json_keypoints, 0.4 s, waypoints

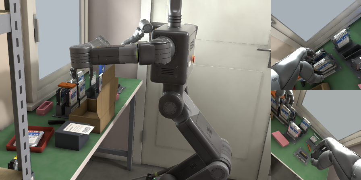R 346 -346 991, 0 0 -100, 97 24 0, 26, tips 16 28 124, 21 68 125, 4 69 125, -13 64 122, -27 66 110. L 478 6 936, 0 0 -100, -100 -7 0, 79, tips 15 -5 125, 21 -99 124, 4 -100 124, -13 -89 122, -28 -92 108. Base. Camera -247 1502 1452, 26 -91 -33, -96 -29 5
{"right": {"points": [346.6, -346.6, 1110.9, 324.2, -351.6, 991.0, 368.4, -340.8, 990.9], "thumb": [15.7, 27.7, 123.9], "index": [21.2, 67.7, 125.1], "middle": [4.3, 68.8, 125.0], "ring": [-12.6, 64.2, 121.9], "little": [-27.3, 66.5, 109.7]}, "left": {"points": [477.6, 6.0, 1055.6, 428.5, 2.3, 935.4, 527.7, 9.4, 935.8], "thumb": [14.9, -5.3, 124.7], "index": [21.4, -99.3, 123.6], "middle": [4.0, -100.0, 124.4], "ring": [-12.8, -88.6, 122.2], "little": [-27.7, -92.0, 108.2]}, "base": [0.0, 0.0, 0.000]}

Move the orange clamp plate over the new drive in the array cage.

{"right": {"points": [345.2, -346.8, 1111.3, 330.2, -350.0, 991.3, 359.9, -342.7, 991.3], "thumb": [17.1, 46.6, 117.8], "index": [20.8, 56.5, 121.8], "middle": [4.7, 62.3, 123.0], "ring": [-12.6, 64.7, 121.9], "little": [-27.2, 66.8, 109.7]}, "left": {"points": [484.2, 38.9, 1079.5, 426.8, 34.7, 959.4, 542.1, 42.9, 959.6], "thumb": [14.9, 8.7, 124.7], "index": [21.1, -102.1, 125.5], "middle": [3.9, -103.3, 124.7], "ring": [-12.9, -102.9, 121.3], "little": [-27.7, -102.0, 103.2]}, "base": [-0.2, 0.0, 0.000]}
